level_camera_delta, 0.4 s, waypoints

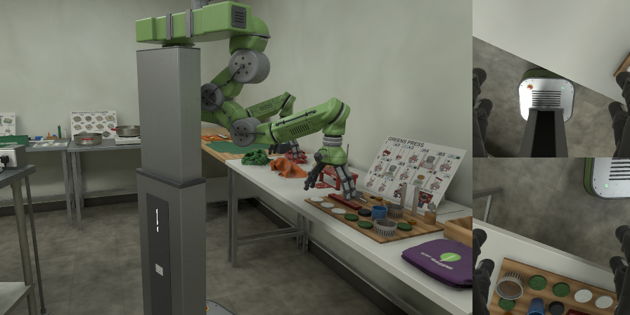R 306 343 1076, 0 100 0, -71 0 70, 126, tips 18 -74 147, 18 74 147, -18 74 147, -18 -74 147. L 237 343 1644, 0 100 0, 71 0 -70, 126, tips 18 74 147, 18 -74 147, -18 -74 147, -18 74 147. Base. Camera 530, 0 22 98, 100 -1 0

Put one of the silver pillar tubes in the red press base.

R503500498500500500488t500512500i500489500m500489500r500511500 L490499499
